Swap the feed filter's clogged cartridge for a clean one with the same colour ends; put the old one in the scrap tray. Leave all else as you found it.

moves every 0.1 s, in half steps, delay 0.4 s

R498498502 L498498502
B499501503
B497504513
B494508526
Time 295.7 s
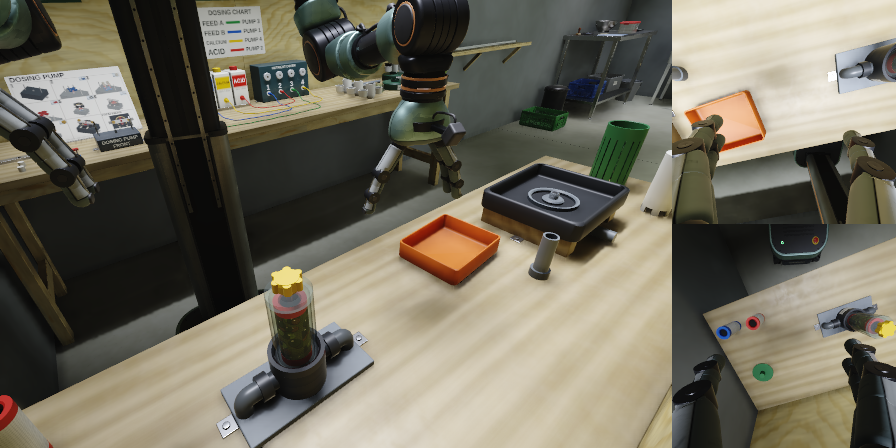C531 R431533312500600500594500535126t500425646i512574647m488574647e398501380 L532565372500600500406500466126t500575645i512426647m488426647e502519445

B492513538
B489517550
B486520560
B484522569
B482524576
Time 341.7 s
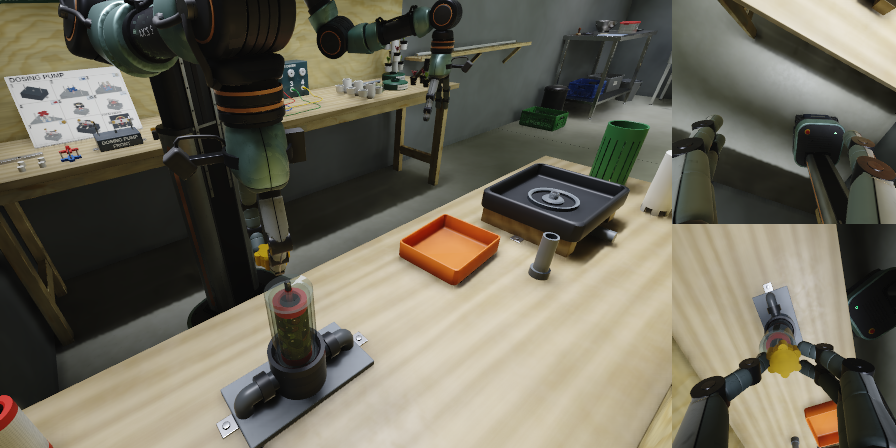C531 R483560331500600500468500595027t500478645i512522647m488522647e425506387 L574565507500600500449500414126t500575645i512426647m488426647e504519544

R449570521500600500500
R452574519500600500500
R458578517500600500500
R464584515500600500500
R468592513498600500500
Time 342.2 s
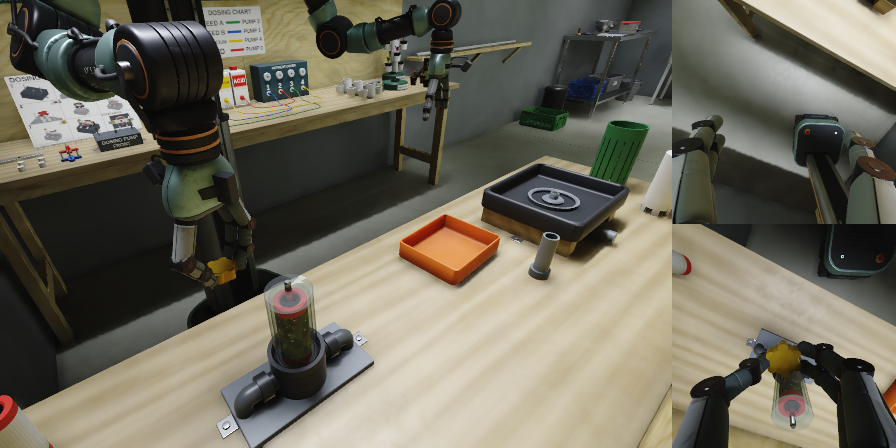C531 R463574338499600500558500582027t500478645i512522647m488522647e402512391 L574565507500600500449500414126t500575645i512426647m488426647e504519544

R476592511500594500500
R486586508500580500500t500520493i500482494m500483494
R494564504498552500500
R496546504498528500500
R498528502
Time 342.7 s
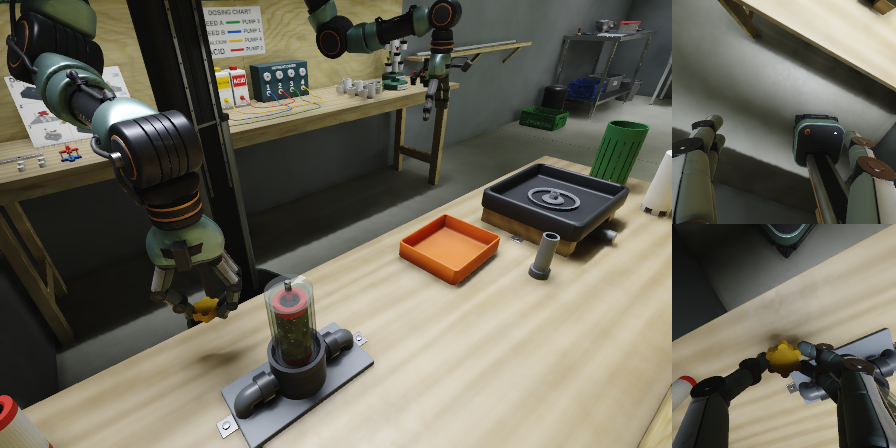C531 R454597342500600501600500507027t500478645i512522647m488522647e401516396 L574565507500600500449500414126t500575645i512426647m488426647e504519544

R498518502
R500508502
R500502502
hold
hold
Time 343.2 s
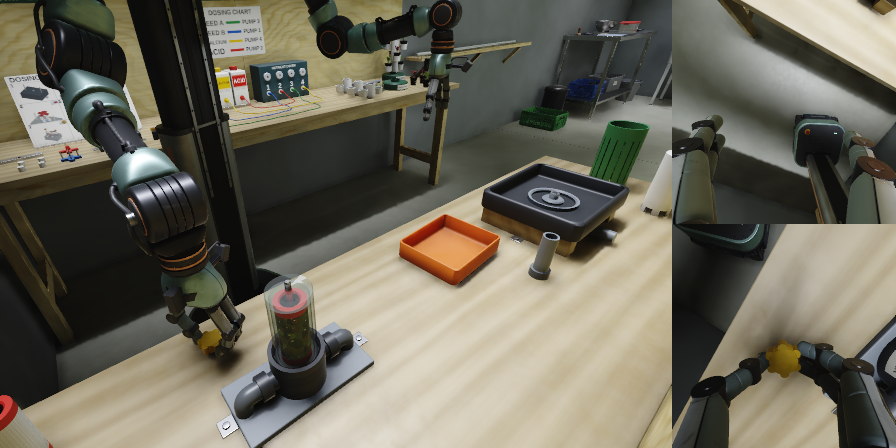C531 R452611343500600501597500474027t500478645i512522647m488522647e407517398 L574565507500600500449500414126t500575645i512426647m488426647e504519544

R498498502500502500500t500511496i500491497m500491497
Rt500499500i500499500m500499500
R498498500t500498500i500501500m500501500
Rt500498500i500503500m500503500
Rt500497500i500504500m500504500
Rt500493500i500508500m500508500
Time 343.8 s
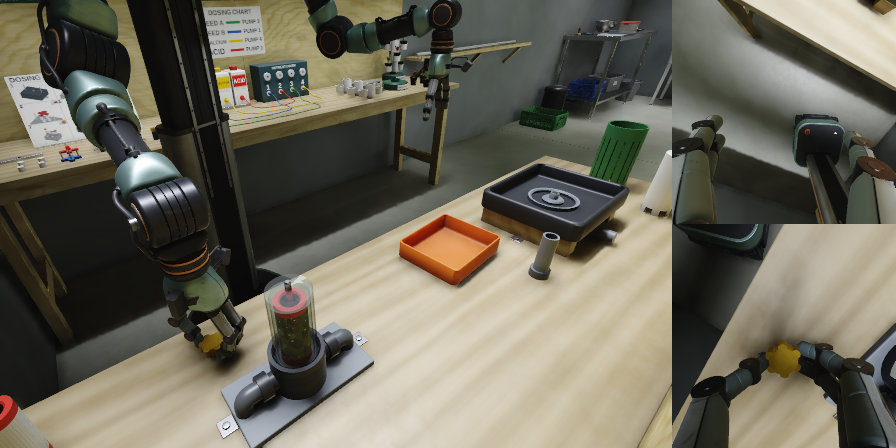C531 R453612343500600500596500473028t500477645i512522647m488522646e408517398 L574565507500600500449500414126t500575645i512426647m488426647e504519544

Rt500485500i500515500m500515500
Rt500483500i500518500m500518500
hold
hold
Ri500503500m500503500
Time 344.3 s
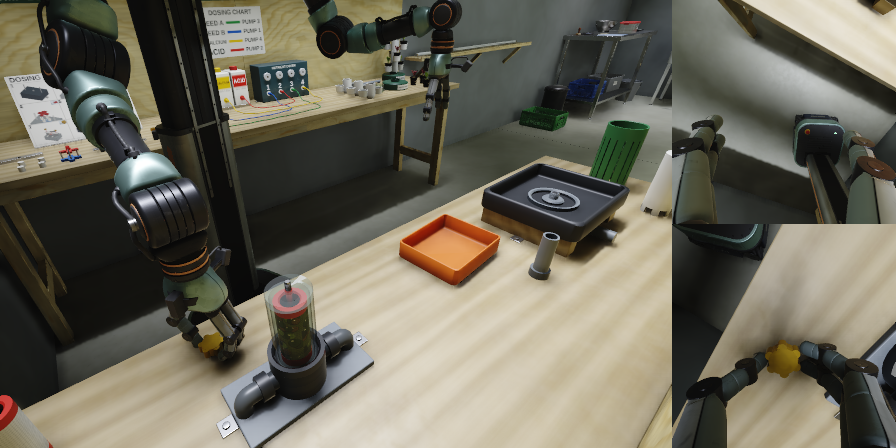C531 R452612342500600500596500473037t500472646i512527647m488526647e408517397 L574565507500600500449500414126t500575645i512426647m488426647e504519544

hold
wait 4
R498486502
R498468502
R504442498504518498500
R516418494512550494500
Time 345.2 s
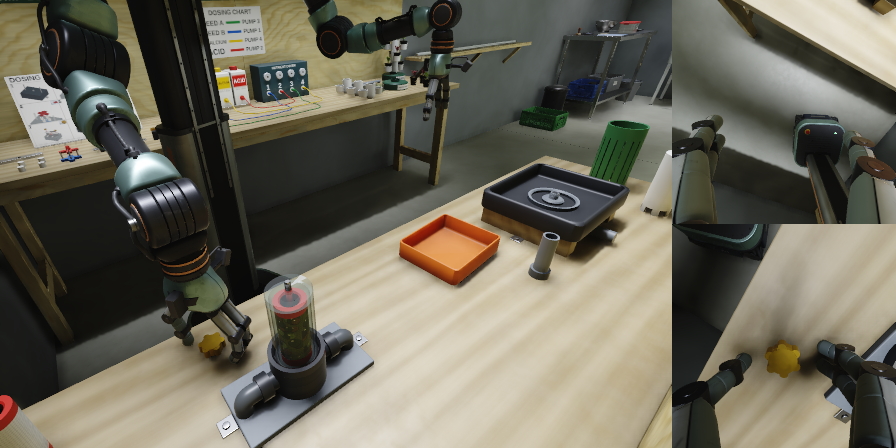C531 R453612342500600500596500473072t500455646i512544647m488544647e408517398 L574565507500600500449500414126t500575645i512426647m488426647e504519544

R528406487518578490500
R540408483520594486500
R544418483518598482500
R546422483516600480500
R548428485511598476500
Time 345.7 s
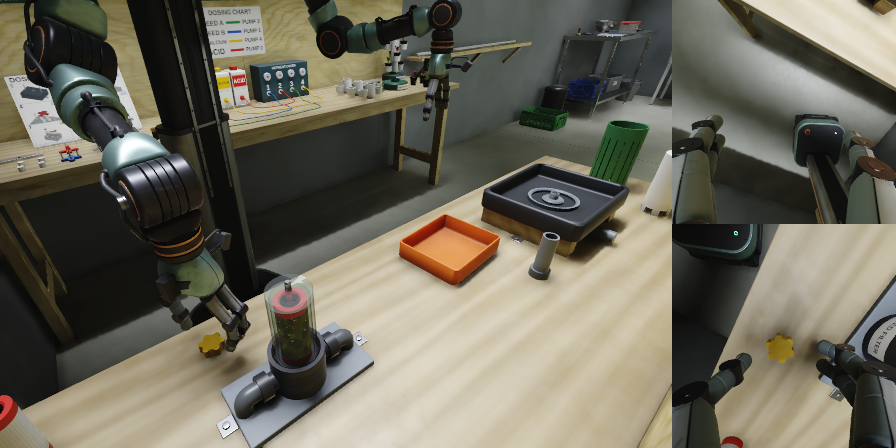C531 R455599342503600505588500452072t500455646i512544647m488544647e401514394 L574565507500600500449500414126t500575645i512426647m488426647e504519544

R550434485507596476500
R552436485501596474500
R560436483497598474500
R564446484495592476500
R568460482494582480500
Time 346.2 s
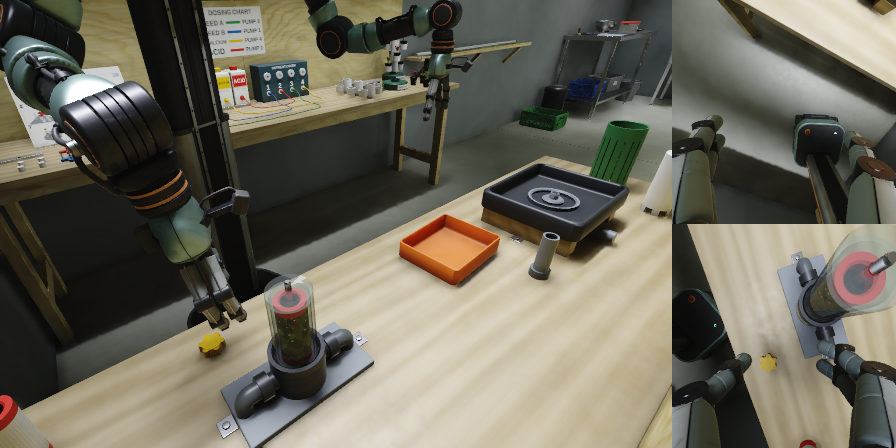C531 R466580337524597507529499404072t500455646i512544647m488544647e396510389 L574565507500600500449500414126t500575645i512426647m488426647e504519544

R560486483492568484500
R540524489492548488500
R516550498496528494500
R500548502498512498500
R498536502
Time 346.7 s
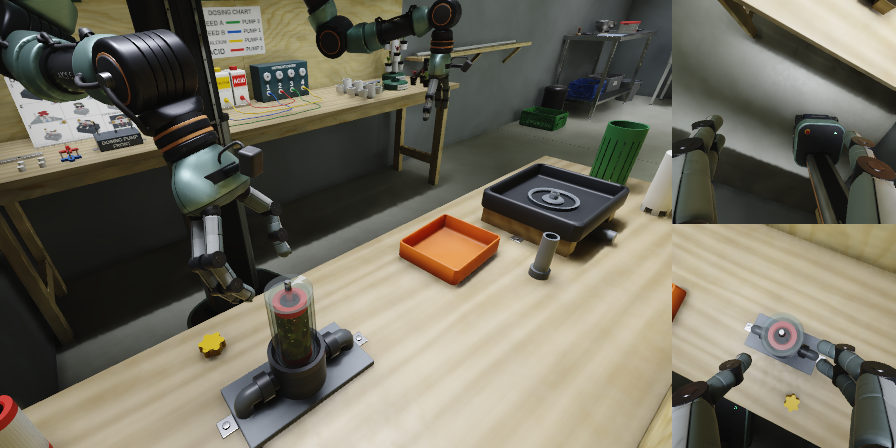C531 R482567332539590478451500413072t500455646i512544647m488544647e395512392 L574565507500600500449500414126t500575645i512426647m488426647e504519544

R496526502
R498518502
R500508502
hold
hold
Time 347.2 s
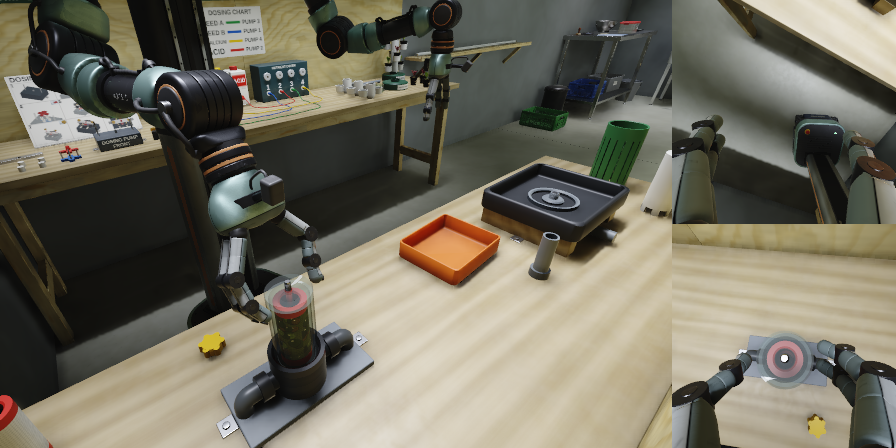C531 R487576330536587466431500427072t500455646i512544647m488544647e403518399 L574565507500600500449500414126t500575645i512426647m488426647e504519544

hold
Rt500505500i500495500m500495500
hold
Rt500505500
Rt500505500i500495500m500495500
Rt500505500i500495500m500495500
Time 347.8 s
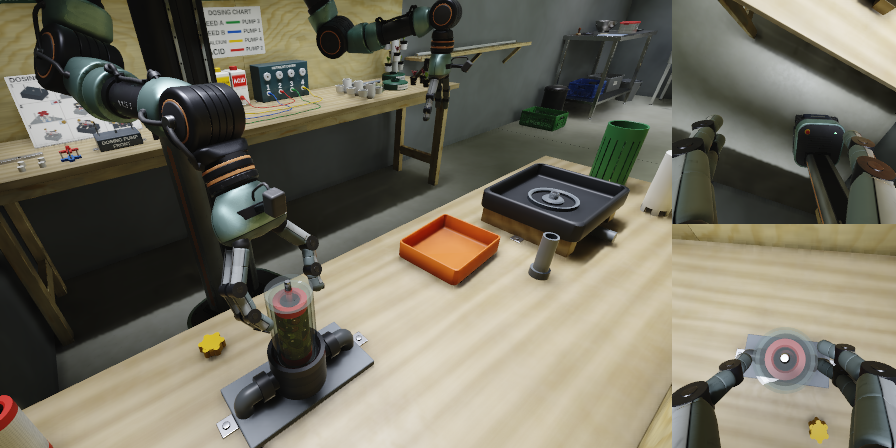C531 R487578330536587466432500427072t500455646i512544647m488544647e404518399 L574565507500600500449500414126t500575645i512426647m488426647e504519544

Rt500505500i500495500m500495500
Rt500505500i500495500m500495500
Rt500501500i500499500m500495500
R498498502t500506499i500495499m500496499
Rt500514497i500490498m500490498
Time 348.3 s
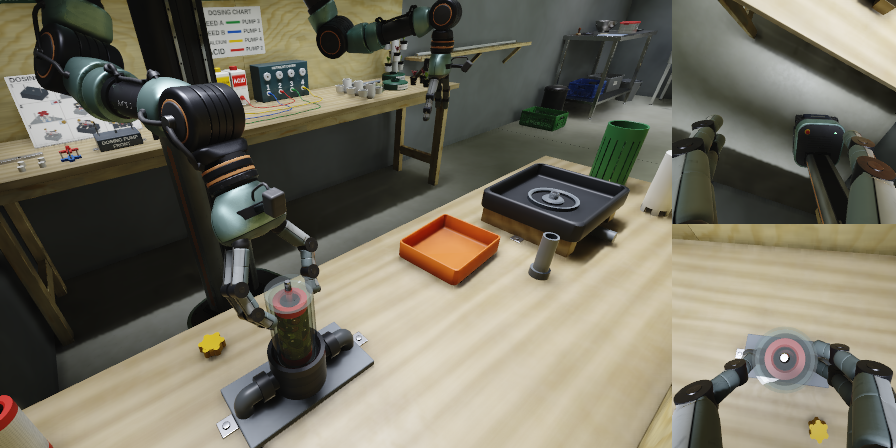C531 R487578330536587466432500427056t500463646i512537647m488537647e404518399 L574565507500600500449500414126t500575645i512426647m488426647e504519544

Rt500521495i500484497m500485497
Rt500521495m500485497
R498490502t500521494i500483496m500483496
R498472502
R498446500
R498414500
R498392500
R500376502
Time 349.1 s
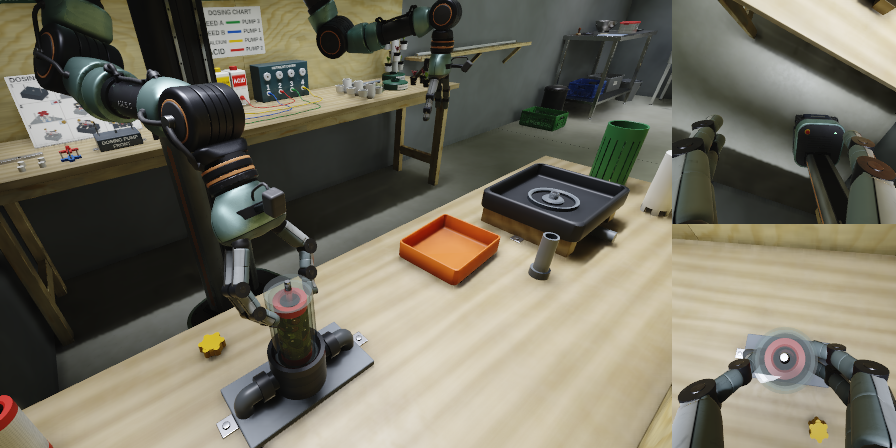C531 R487578330536587466432500427051t500466645i512534647m488534647e403518399 L574565507500600500449500414126t500575645i512426647m488426647e504519544

R498378506
R496394514
R495430530
R489476560
R484520584
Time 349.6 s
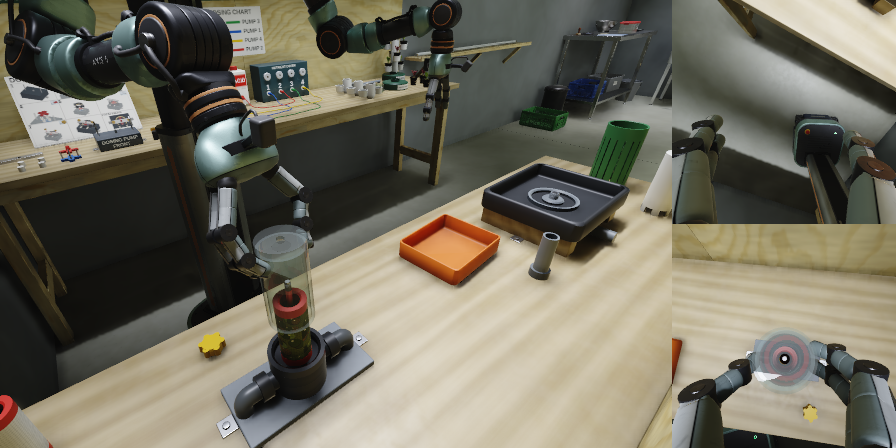C531 R487553330536586465431500427051t500466645i512534646m488534646e398512391 L574565507500600500449500414126t500575645i512426647m488426647e504519544

R482558592
R484582586
R488598574
R490606562
R491612550
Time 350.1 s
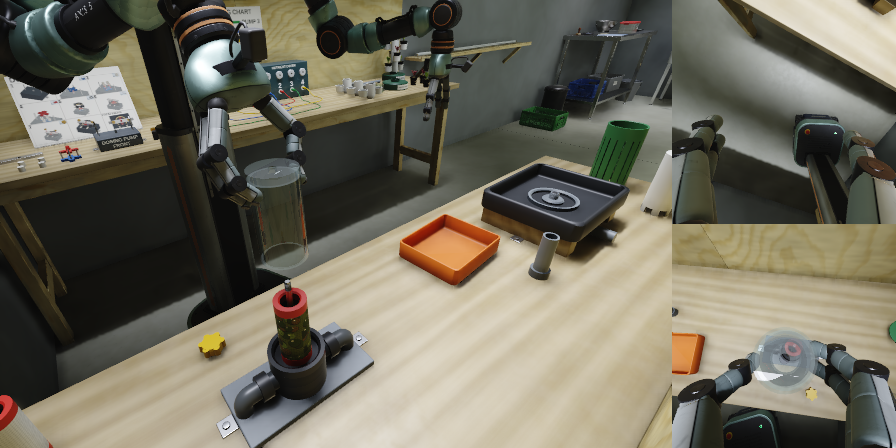C531 R485545343536587465432500427051t500466645i512534646m488534646e391515396 L574565507500600500449500414126t500575645i512426647m488426647e504519544

R491614538
R493606526
R494588514
R498560506
R498540502
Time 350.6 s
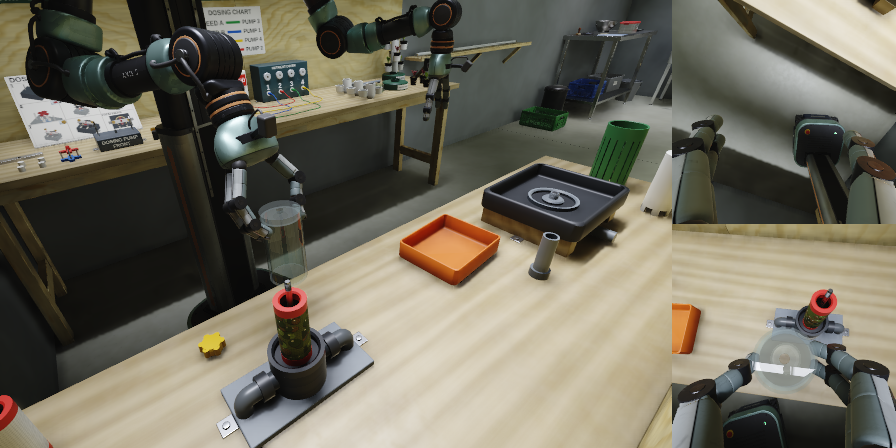C531 R482572360536587466432500427051t500466645i512534646m488534646e390525418 L574565507500600500449500414126t500575645i512426647m488426647e505519544

R498526502
R498516502
R498508500
hold
hold
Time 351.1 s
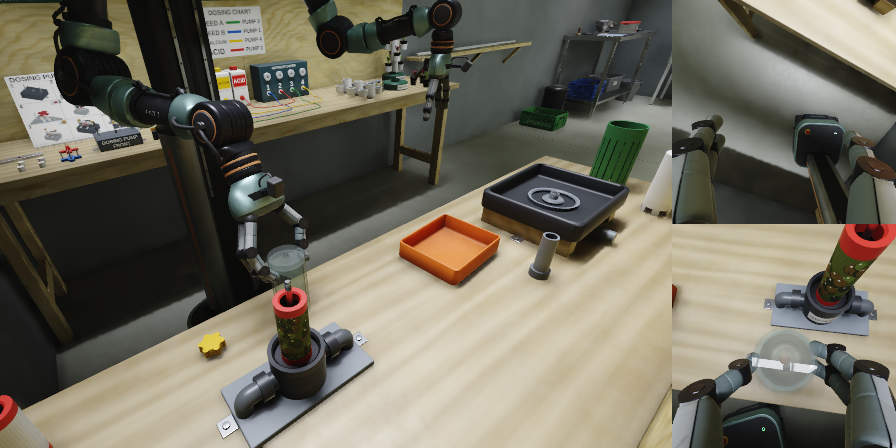C531 R482590362536587466432500427051t500466645i512534646m488534646e393526423 L574565507500600500449500414126t500575645i512426647m488426647e505519544

hold
Rt500513497i500490498m500490498
Rt500502500i500498500m500498500
Rt500499500i500501500m500501500
Rt500498500i500502500m500502500
Rt500497500i500503500m500504500
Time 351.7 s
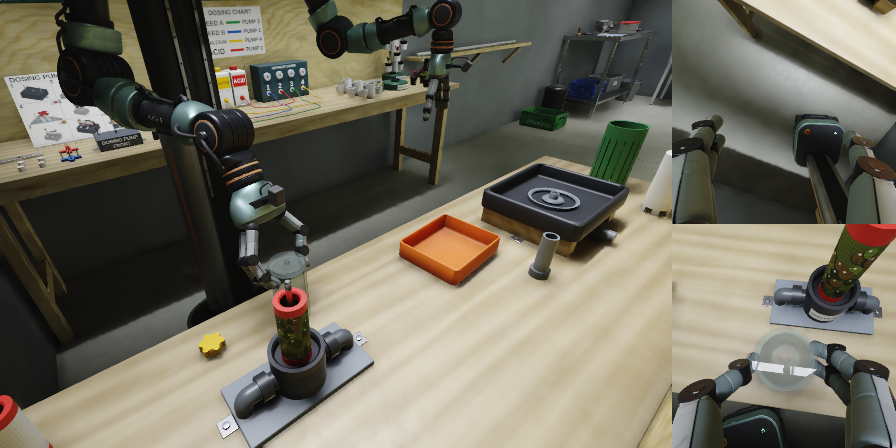C531 R482592362536587466432500427051t500466645i512534646m488534646e393527423 L574565507500600500449500414126t500575645i512426647m488426647e504519544

Rt500494500i500506500m500506500
Rt500492500i500508500m500507500
Rt500494500i500505500m500505500
hold
hold
hold
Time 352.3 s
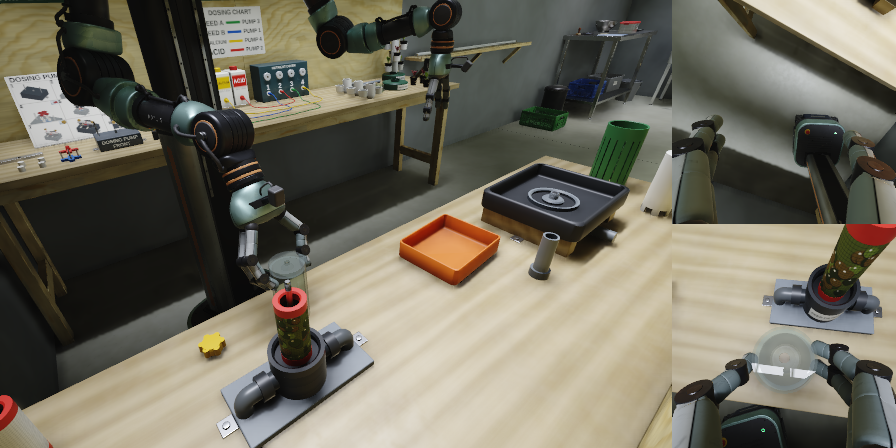C531 R482592362536587466432500427062t500461646i512539647m488539647e393527423 L574565507500600500449500414126t500575645i512426647m488426647e505519544

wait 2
R498496502
R498490502
R498474500
R500452498
R500426494
R504408480
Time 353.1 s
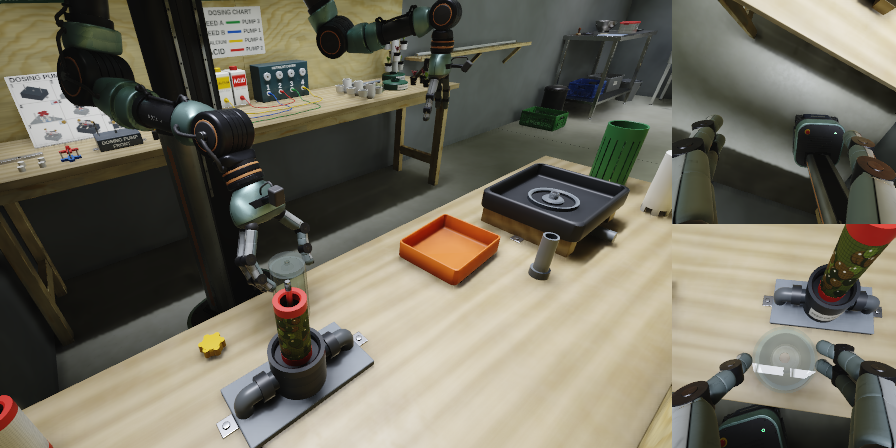C531 R482592362536587466432500427070t500456646i512543647m488543647e393527423 L574565507500600500449500414126t500575645i512426647m488426647e505519544

R507406452
R512418424
R516440402
R517464394
R515494396
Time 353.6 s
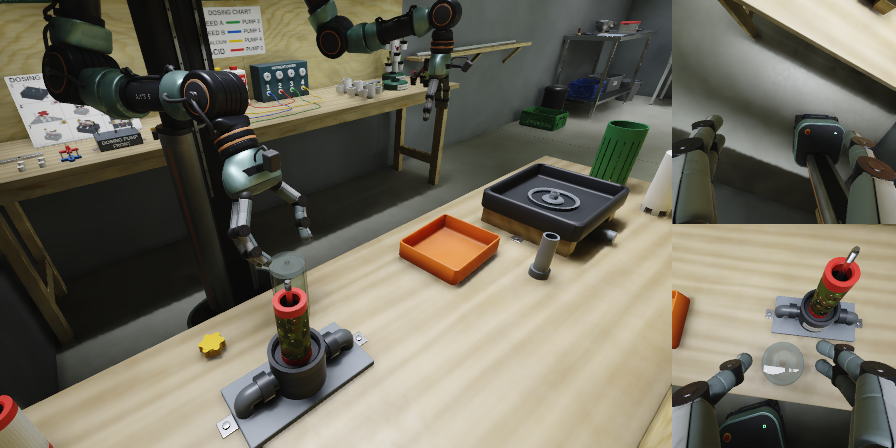C531 R483573357536587466432500427070t500456646i512543647m488543647e391524415 L574565507500600500449500414126t500575645i512426647m488426647e505519544

R512524418
R505552454
R500562486
R498552500
R500534502
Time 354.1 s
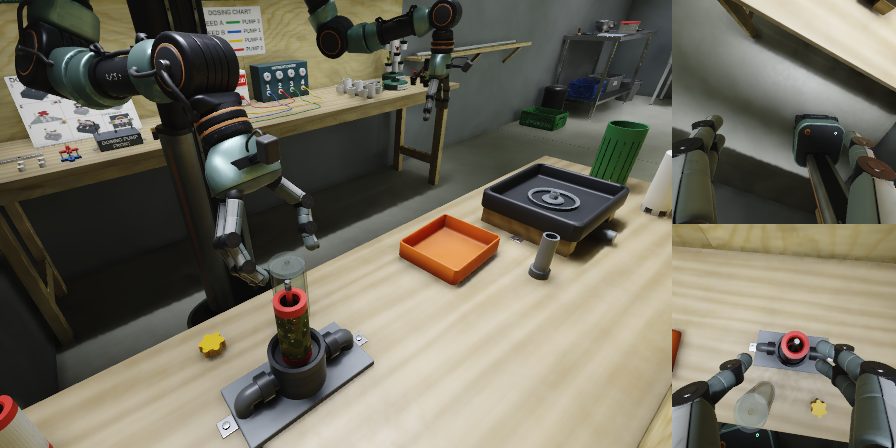C531 R487567334536587466432500427070t500456646i512543647m488543646e398518399 L574565507500600500449500414126t500575645i512426647m488426647e505519544

R498524502
R498518502
hold
hold
hold
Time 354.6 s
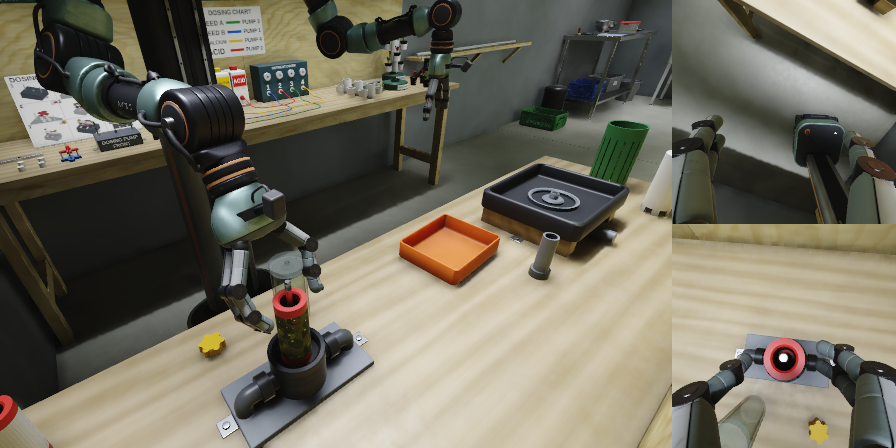C531 R487580330536587466432500427070t500456646i512543647m488543646e404518400 L574565507500600500449500414126t500575645i512426647m488426647e504519544

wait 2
Rt500505500i500495500m500495500
hold
Rt500505500i500495500m500495500
Rt500505500i500495500m500495500
Rt500505500i500495500m500495500
Rt500505500i500495500m500495500
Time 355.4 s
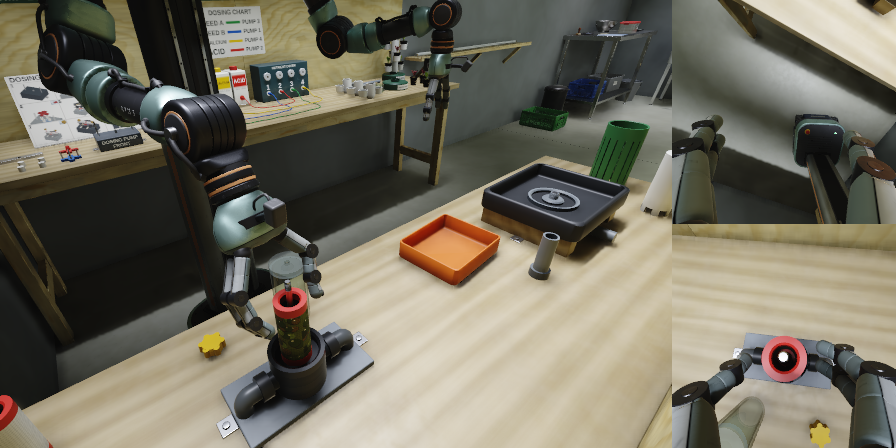C531 R487581330536587466432500427069t500457646i512542647m488542647e405519400 L574565507500600500449500414126t500575645i512426647m488426647e504519544

Rt500505500i500495500m500495500
Rt500505500i500495500m500495500
Rt500505500i500495500m500495500
Rt500505500i500495500m500495500
Rt500505500i500495500m500495500
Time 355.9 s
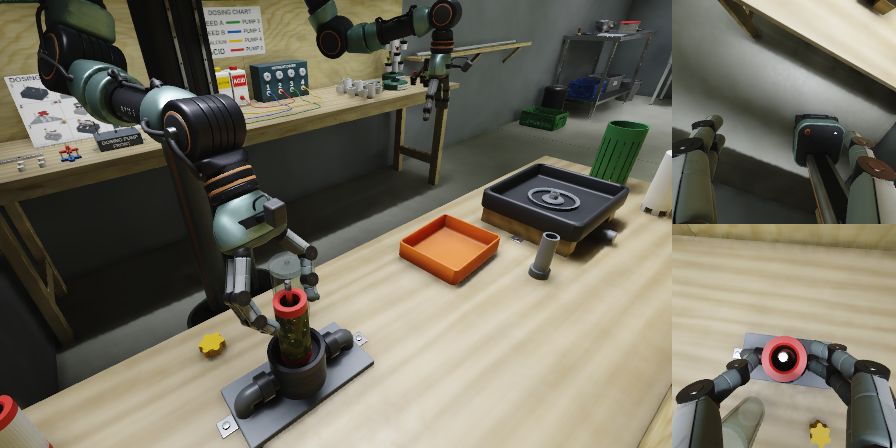C531 R487581330536587466432500427052t500465646i512534647m488534647e405519400 L574565507500600500449500414126t500575645i512426647m488426647e504519544

Rt500505500i500495500m500495500
Rt500505500i500495500m500495500
Rt500501500i500499500m500495500
Rt500506498i500496499m500496499
Rt500513496i500491497m500492497
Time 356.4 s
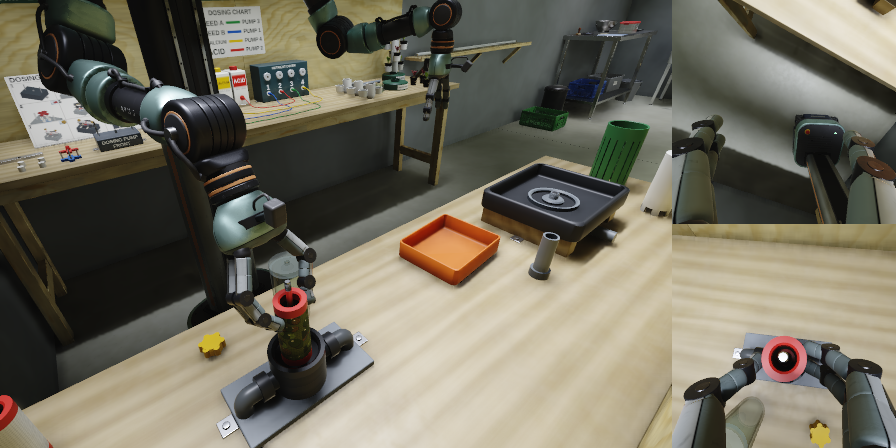C531 R487581330536587466432500427038t500472646i512527647m488527647e404519400 L574565507500600500449500414126t500575645i512426647m488426647e504519544

Rt500519493i500486496m500487496
hold
R498490502t500518494i500486496m500487496
R498472502
R498444502m500486496
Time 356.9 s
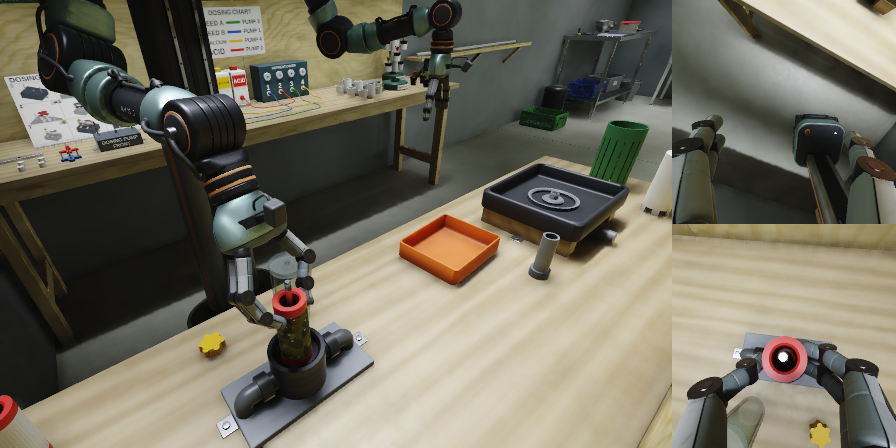C531 R487581330536587466432500427034t500474645i512525647m488525646e404519400 L574565507500600500449500414126t500575645i512426647m488426647e504519544

R500414500
R498392500
R498380502
R500384504
R506406510500496500500
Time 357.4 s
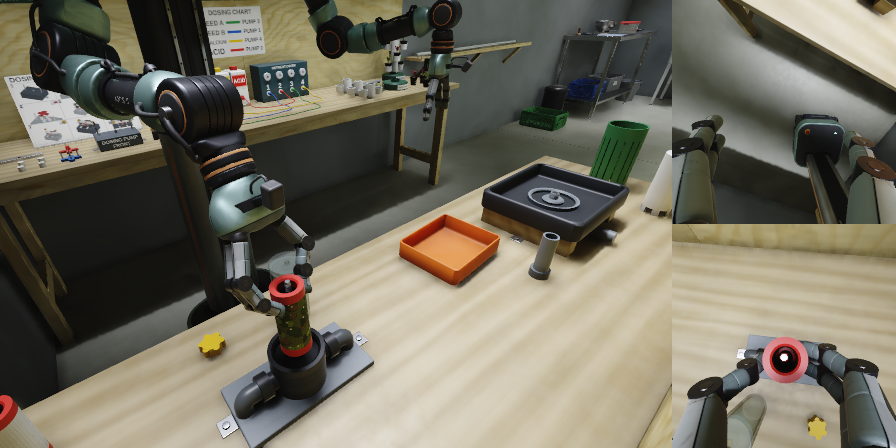C531 R487571330536587466432500427033t500475645i512525646m488525646e402517398 L574565507500600500449500414126t500575645i512426647m488426647e504519544

R521430524500492500500
R543460551500484500500
R566488574500478500500
R578508590500472500500
R582518594500470500500
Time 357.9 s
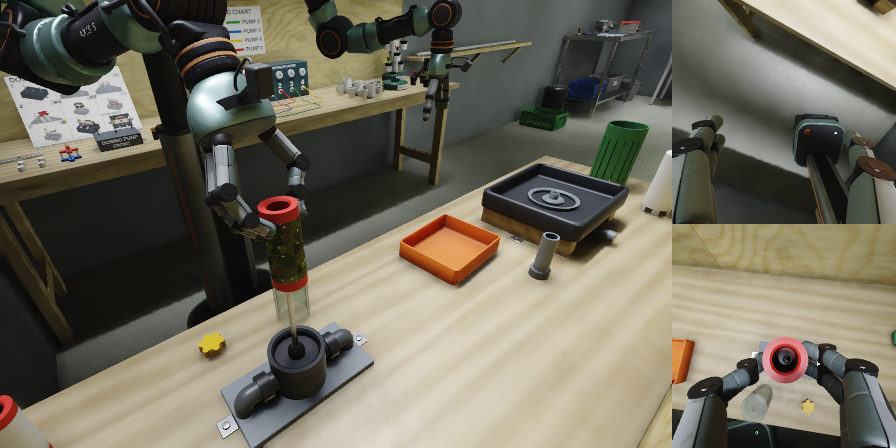C531 R489546332537586466433500425033t500475645i512525646m488525646e399512390 L574565507500600500449500414126t500575645i512426647m488426647e504519544

R582526596500466500500
R580530592500466500500
R578536588500466498500
R578538586500464498500
R578542588502462500500
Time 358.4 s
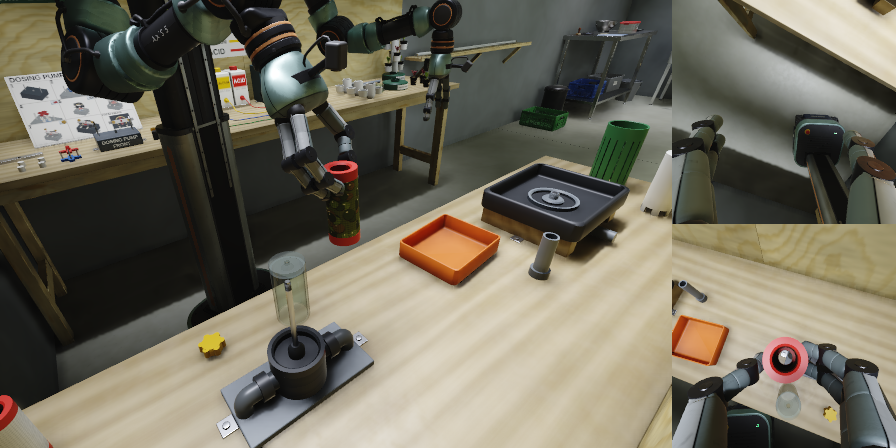C531 R506547351543587475451500413033t500475645i512525646m488525646e412519401 L574565507500600500449500414126t500575645i512426647m488426647e504519544

R574544586502464500500
R576548586500464498500
R574554586500464498500
R574556582500464500500
R570564580500466500500
